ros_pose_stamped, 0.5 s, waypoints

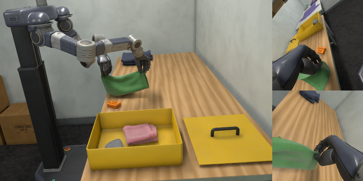R 584 -56 157, -1 -1 -100, 35 94 -1, 1, tips 17 43 122, 22 59 125, 4 58 125, -13 53 122, -28 55 109. L 347 -54 156, 2 -7 -100, -29 95 -7, 0, tips 16 -44 122, 21 -59 126, 4 -57 124, -12 -54 121, -28 -56 109. Base. Camera 609 -1552 639, -4 93 -38, 100 1 -8
right_pose: {position: {x: 0.5843, y: -0.0563, z: 0.1573}, orientation: {x: -0.176, y: -0.984, z: 0.007, w: 0.002}}
right_gripper: {position: 0.0010}
right_thumb: {thumb_x: 0.0167, thumb_y: 0.0429, thumb_z: 0.1220}
right_index: {index_x: 0.0216, index_y: 0.0593, index_z: 0.1254}
right_middle: {middle_x: 0.0042, middle_y: 0.0584, middle_z: 0.1246}
right_ring: {ring_x: -0.0126, ring_y: 0.0532, ring_z: 0.1220}
right_little: {little_x: -0.0280, little_y: 0.0552, little_z: 0.1089}
left_pose: {position: {x: 0.3474, y: -0.0536, z: 0.1559}, orientation: {x: -0.148, y: 0.988, z: -0.036, w: 0.004}}
left_gripper: {position: 0.0000}
left_thumb: {thumb_x: 0.0156, thumb_y: -0.0439, thumb_z: 0.1222}
left_index: {index_x: 0.0213, index_y: -0.0591, index_z: 0.1258}
left_middle: {middle_x: 0.0039, middle_y: -0.0567, middle_z: 0.1240}
left_ring: {ring_x: -0.0123, ring_y: -0.0539, ring_z: 0.1212}
left_little: {little_x: -0.0275, little_y: -0.0557, little_z: 0.1092}
base: {forward: 0.0000, left: 0.0000, turn_left: 0.000}

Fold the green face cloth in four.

right_pose: {position: {x: 0.5766, y: -0.0719, z: 0.1999}, orientation: {x: -0.176, y: -0.984, z: -0.003, w: 0.000}}
right_gripper: {position: 0.0000}
right_thumb: {thumb_x: 0.0167, thumb_y: 0.0551, thumb_z: 0.1169}
right_index: {index_x: 0.0208, index_y: 0.0490, index_z: 0.1220}
right_middle: {middle_x: 0.0044, middle_y: 0.0540, middle_z: 0.1227}
right_ring: {ring_x: -0.0126, ring_y: 0.0531, ring_z: 0.1220}
left_pose: {position: {x: 0.3402, y: -0.0704, z: 0.1984}, orientation: {x: -0.156, y: 0.986, z: -0.055, w: 0.009}}
left_gripper: {position: 0.0001}
left_thumb: {thumb_x: 0.0175, thumb_y: -0.0574, thumb_z: 0.1162}
left_index: {index_x: 0.0203, index_y: -0.0470, index_z: 0.1216}
left_middle: {middle_x: 0.0039, middle_y: -0.0554, middle_z: 0.1235}
left_ring: {ring_x: -0.0123, ring_y: -0.0533, ring_z: 0.1213}
left_little: {little_x: -0.0274, little_y: -0.0560, little_z: 0.1092}
